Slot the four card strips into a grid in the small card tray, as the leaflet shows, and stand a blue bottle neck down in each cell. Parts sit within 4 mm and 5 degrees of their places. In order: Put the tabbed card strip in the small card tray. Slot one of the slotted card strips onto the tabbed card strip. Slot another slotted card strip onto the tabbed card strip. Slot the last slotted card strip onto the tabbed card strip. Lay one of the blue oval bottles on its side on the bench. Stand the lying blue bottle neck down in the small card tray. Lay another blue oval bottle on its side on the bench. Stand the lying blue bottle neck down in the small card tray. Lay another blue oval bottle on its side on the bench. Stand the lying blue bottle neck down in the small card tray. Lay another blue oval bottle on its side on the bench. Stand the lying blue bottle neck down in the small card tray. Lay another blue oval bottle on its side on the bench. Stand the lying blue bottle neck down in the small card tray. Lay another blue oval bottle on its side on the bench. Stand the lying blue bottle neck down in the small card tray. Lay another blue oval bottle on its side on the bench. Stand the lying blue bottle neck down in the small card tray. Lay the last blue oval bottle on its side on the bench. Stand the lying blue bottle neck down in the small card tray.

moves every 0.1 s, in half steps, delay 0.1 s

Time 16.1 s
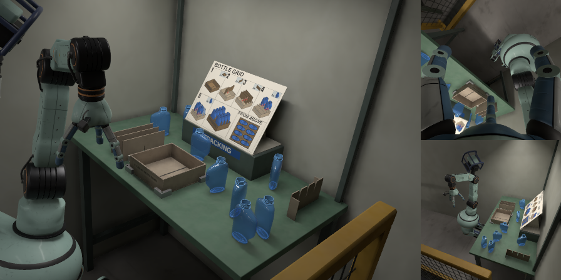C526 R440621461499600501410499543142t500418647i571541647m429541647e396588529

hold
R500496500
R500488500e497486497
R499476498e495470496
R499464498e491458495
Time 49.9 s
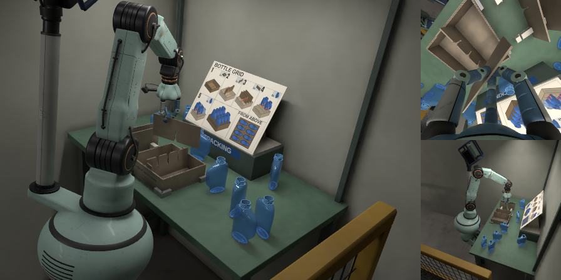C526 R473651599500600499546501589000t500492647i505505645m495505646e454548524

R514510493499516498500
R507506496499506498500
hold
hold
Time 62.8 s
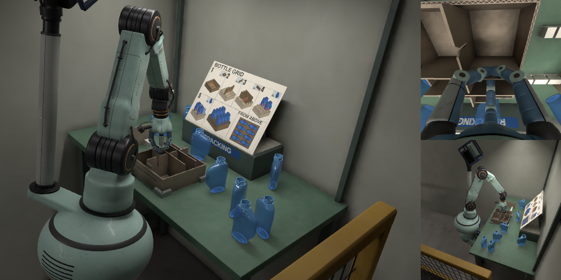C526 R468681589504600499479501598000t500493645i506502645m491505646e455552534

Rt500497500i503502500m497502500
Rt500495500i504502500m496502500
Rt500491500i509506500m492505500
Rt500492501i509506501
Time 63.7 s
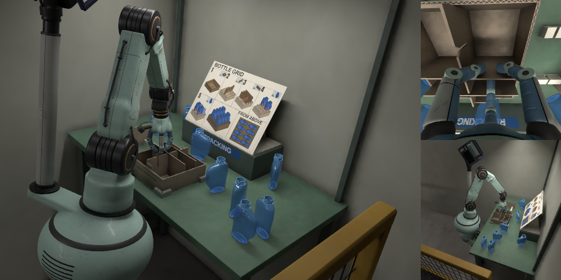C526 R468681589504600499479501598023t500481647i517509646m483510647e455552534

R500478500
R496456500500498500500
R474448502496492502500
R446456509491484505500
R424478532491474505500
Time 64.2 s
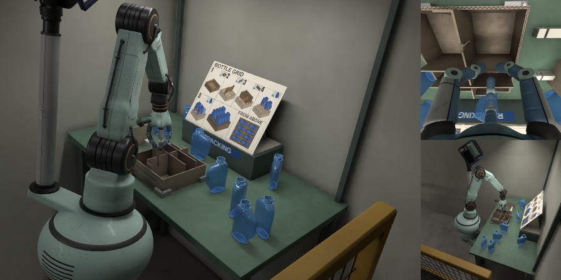C526 R466674589503600499476502597023t500480647i517509646m483510647e454549529

R411498554493468504500
R408504571495466503500
R412500578499466503500
R414494583502468504500
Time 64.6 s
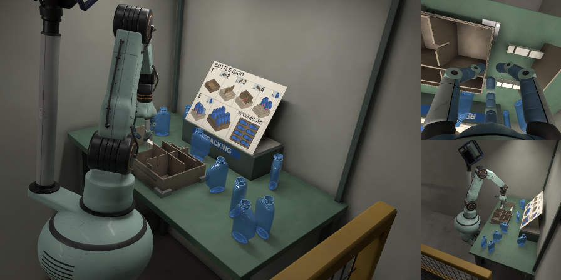C526 R448671599502600493456507589023t500480647i517509646m483510647e450552536

R419490583504470504500
R427490577506474504500
R438492567508480503500
R455502549506486504500
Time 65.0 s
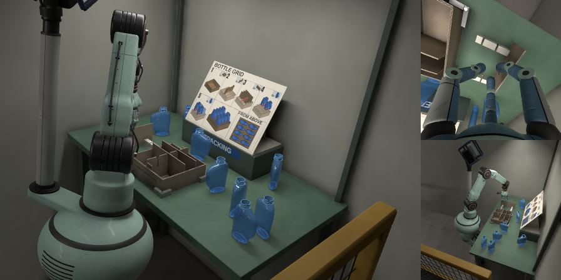C526 R431669616502600496437505578023t500480647i517509646m483510647e443558548

R474512529504492503500
R489512514503496501500
R495508507503498501500
hold
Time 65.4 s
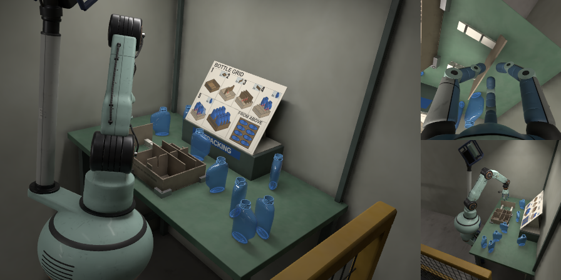C526 R424670624501600498431502573023t500480647i517509646m483510647e440562553

hold
hold
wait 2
R500518500
R500536500t500505500i496498500m505497500
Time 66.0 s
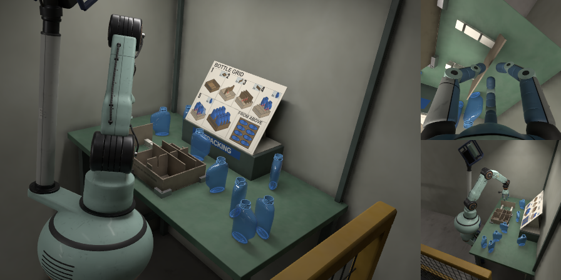C526 R424671624501600499431501573023t500480647i517509646m483510647e440562553

R501544502
R501538502t500505500i496498500m505497500
R500526500t500505500i495498500m505497499
R499514498t500505500i496498500m505497500
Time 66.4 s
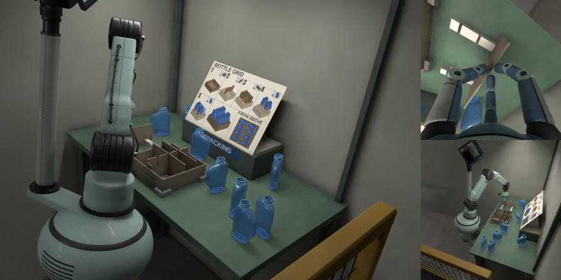C526 R424679625501600499431501573014t500485647i514508647m487507647e440565557

R500506500t500505500i495498500m505497500
Rt500500499i495497500m502498500
Rt500499499m500500499
Ri495496499
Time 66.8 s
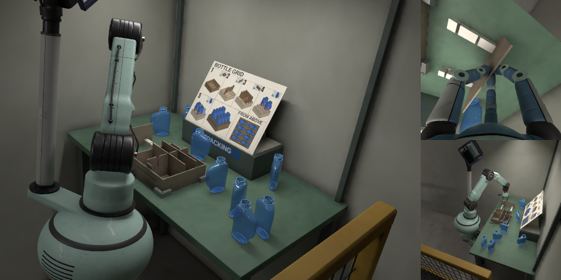C526 R424681624501600499431501573006t500489647i509506647m491506648e440565557

Rt500505498i495496497m506496497
Rt500512494i487492491m515491491
Rt500519490i480488484m522487484
Rt500519489i479487482m523486482
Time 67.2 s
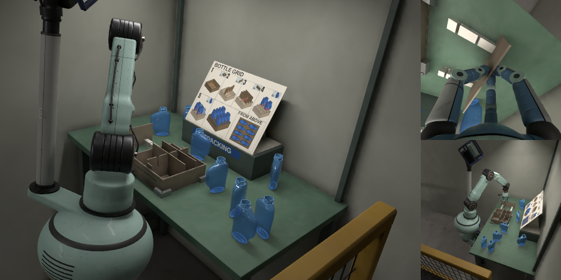C526 R424681624501600499431501573001t500489646i506504646m493504646e440565557

R500496500i479487483m522487483
R500474500
R502450499500502500500
R512424489500514500500
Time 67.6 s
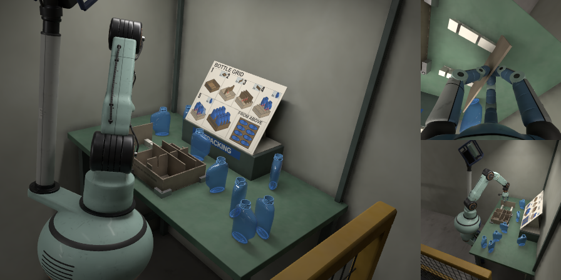C526 R424679625501600499431501573000t500490646i505504646m495504645e440564556

R529410478500530500500
R554414460500554500500
R573426441498574501500
R581440425498584501500
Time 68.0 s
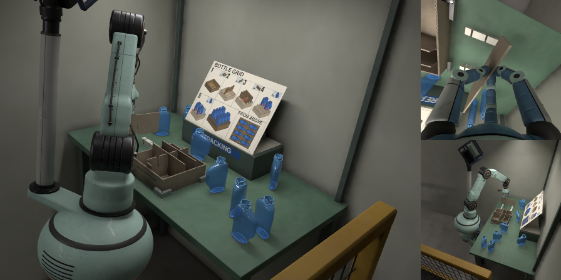C526 R430661620500600500449500586000t500490646i505504646m495504645e444556545

R581454417498586501500
R577468408499586498500
R571478401499584498500
R561490400497576499500
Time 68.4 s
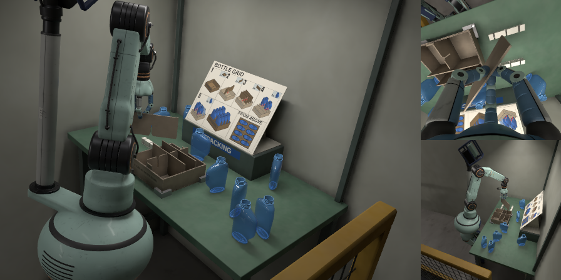C526 R447651602500600500511500599000t500490646i505504646m495504645e450548525

R552500404497564499500
R533512432499544498500
R520522459499526498500
R510518479497512499500
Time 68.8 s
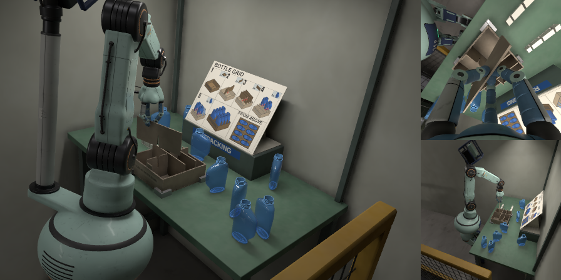C526 R458650583500600500555500584000t500490646i505504646m495504645e450544508

R504510491497506499500
hold
hold
hold
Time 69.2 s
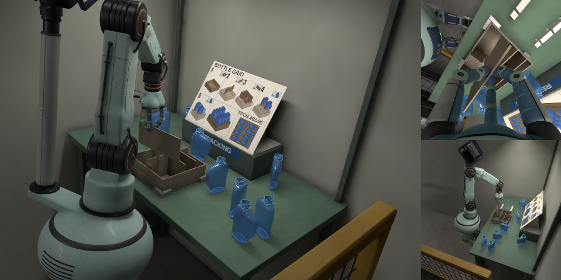C526 R460653580500600499560501580000t500490646i505504646m495504645e449544507

hold
hold
R500526500
R500552500497502499500
R498566501
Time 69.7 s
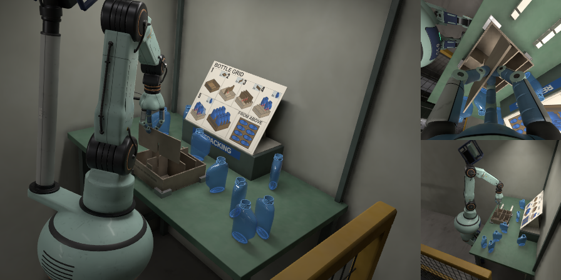C526 R459656580500600499560501580000t500490646i505504646m495504645e450544508

R498568501
R500568500
R502560499
R500536500
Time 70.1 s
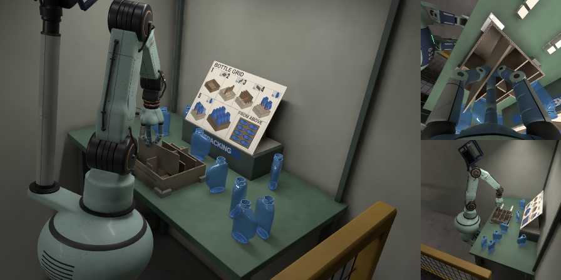C526 R459671580501600497560502580000t500490646i505503646m495504645e451546519

R500512500
hold
hold
R500516500
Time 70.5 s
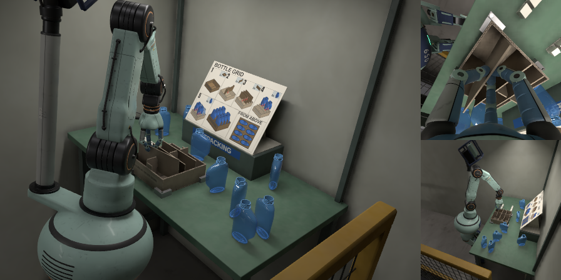C526 R459674580501600498560501580000t500490646i505503646m495504645e452547523

R500530500
R500530500
R500522500500502500500
R500512500500506500500
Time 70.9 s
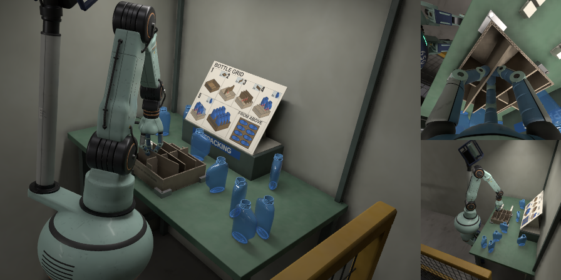C526 R459679580501600498560502580000t500490646i505503646m495504645e453549527

R504506503502510499500
R504504504502516499500
R507502505500520500500
R507500505500520500500
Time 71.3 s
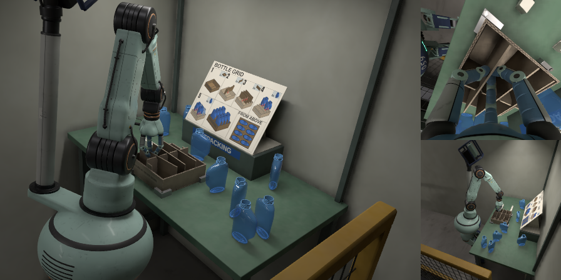C526 R460681581501600498568501574000t500490646i505503646m495504645e453549529

R504500504500516500500
hold
hold
R500500500500500500500t500514493i484490488m517490488
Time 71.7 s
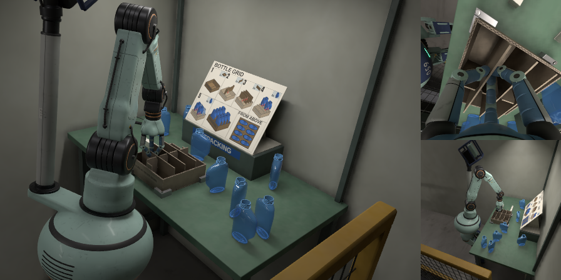C526 R461681581501600498574501567000t500490646i505504646m494504645e453550529

Rt500505498i494496497m506496497
Rt500499500i501500500m499500500
Rt500497500i503501500m497501500
Rt500495499i504502499m496502499
Rt500491500i509505500m491505500
Rt500492500i509505500m491505501
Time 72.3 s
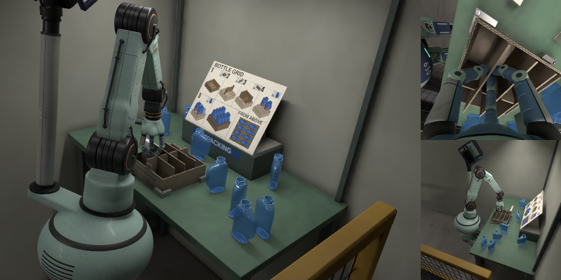C526 R461681581501600498574501567008t500485646i509505646m491506645e453550529

Rt500497501i507504501
hold
hold
R500472500
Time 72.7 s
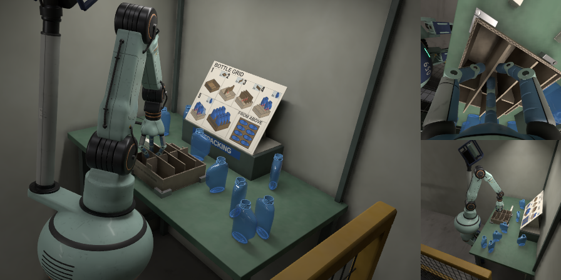C526 R461681581501600498574501567023t500480647i516510646m483510646e453550529

R500442500
R499430498
R500434500
R500460500
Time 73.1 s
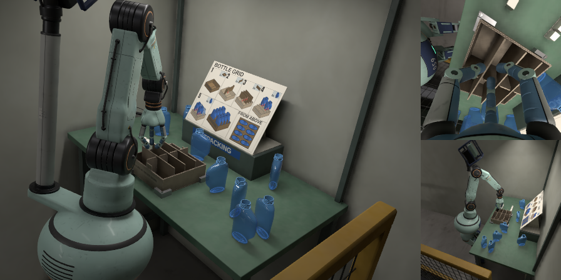C526 R461669581501600498574501567023t500480647i517510647m483510646e452547521

R500486500
hold
hold
hold
B501502498
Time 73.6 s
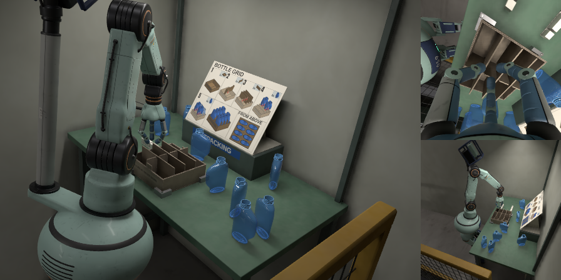C526 R461666581501600498574501567023t500480647i517510647m483510646e451546517

B502506494
B504512490
B506517486
B508522482
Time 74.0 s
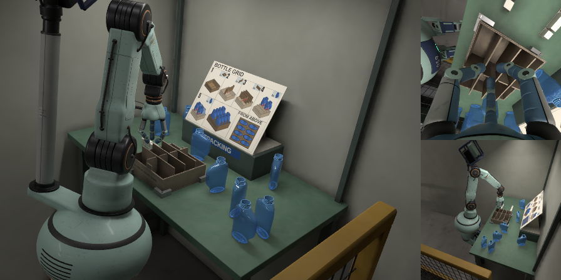C526 R461666583500600498575501566023t500480647i517510647m483510646e450546519

B509525479
B510528476
B511531473
B512534471
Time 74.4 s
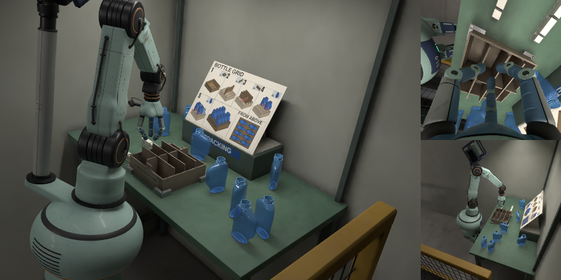C526 R458666590500600498579501561023t500480647i517510647m483510646e443546527

B513536470
B513537469
B513537469
B513537469
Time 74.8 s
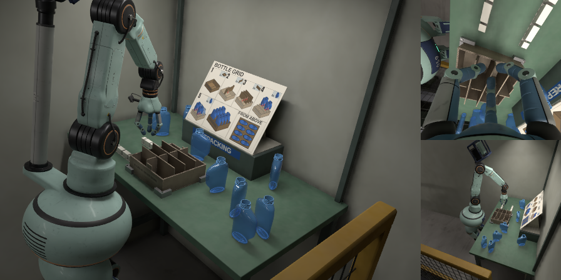C526 R454666601500600498584501554023t500480647i517510647m483510646e434546539

B513535470
B512534471
B511532473
B511529475
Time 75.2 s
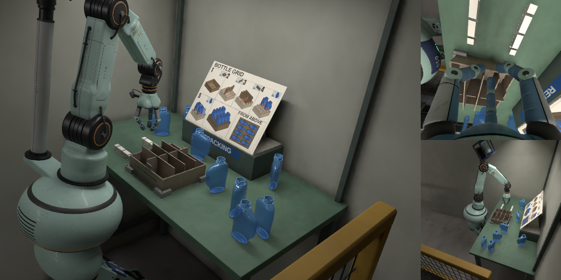C526 R452666612500600498589501546023t500480647i517510647m483510646e426546552

B509525479
B507521482
R501500499 B506517485
B505512489
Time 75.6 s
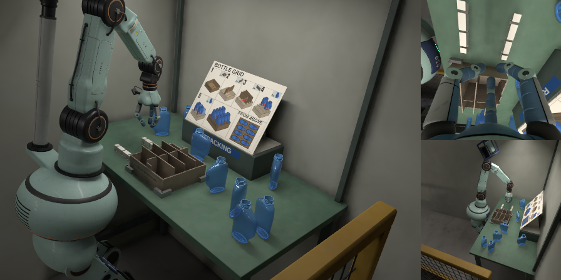C526 R451666620500600498592501540023t500480647i517510647m483510646e421546562

B503507494
hold
hold
hold
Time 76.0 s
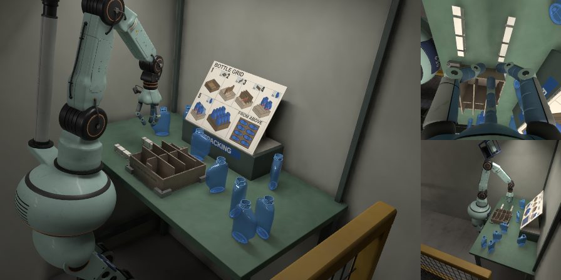C526 R451666623500600498593501538023t500480647i517510647m483510646e420546566

hold
R503500497t500499500i501500500m499500500
R518492481503498503500t500488500i511506500m489506500
R539484462503498506500
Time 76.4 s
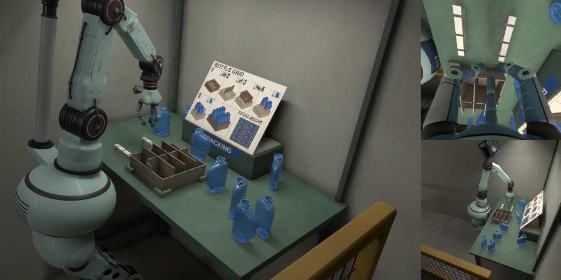C526 R451666622500600498593501538024t500480647i517510647m483510646e420546566

R561478439505498510500
R576476423506496511500
R588476413506494508500
R594476407506496508500
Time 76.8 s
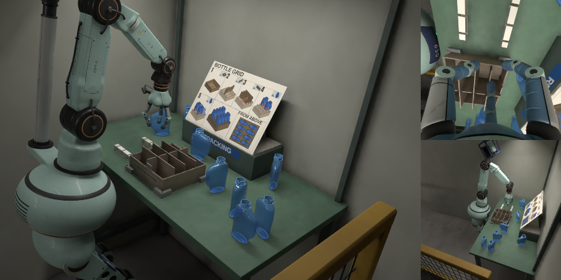C526 R463662610493600502592506540047t500469647i527516647m473516646e419545561

R595478405503496508500
R596482404503496508500
R596486404504496507500
R596488404503496506500
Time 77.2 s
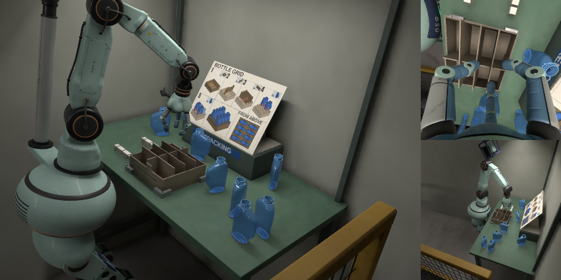C526 R483657590485599507590510543048t500468647i528516647m472516646e424546562

R596490404502496507500
R598492402502498507500
R599494401504498507500
R596496401504496507500
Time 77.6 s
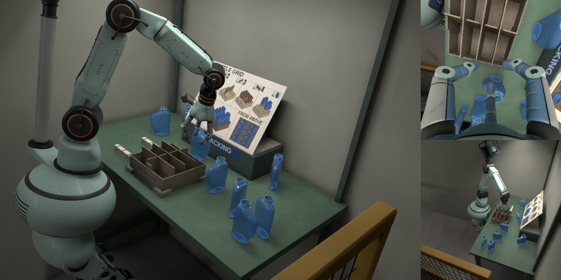C526 R503654570480597511588513546048t500468647i528516647m472516646e440550560

R595500403504496507500
R598504402503496508500
R598508402505496510500
R598512402506496508500
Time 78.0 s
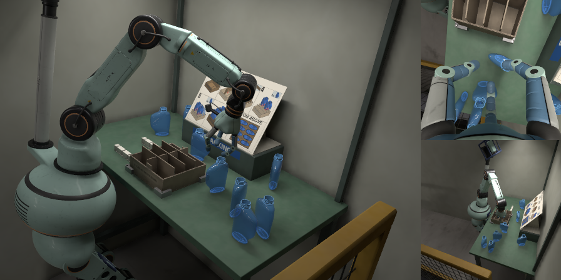C526 R524653549473595515586517549048t500468647i528516647m472516646e461561552

R591520410507496510500
R580526419507496510500
R555534442506496508500
R530534468503498506500
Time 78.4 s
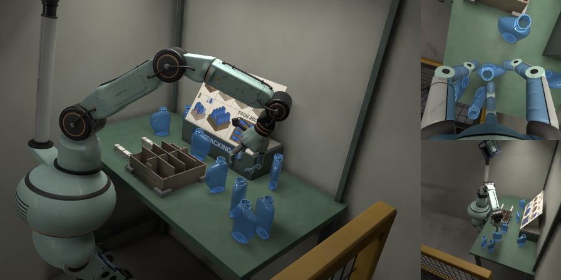C526 R543657530465592520583520552048t500468647i528516647m472516646e482582539

R514524485
R505512494500500500500
hold
hold
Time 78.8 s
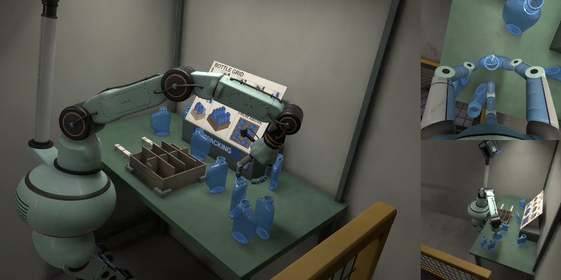C526 R547661525463590521582521553048t500468647i528516647m472516646e487592535

hold
hold
hold
R496518504
R490536510500498500500
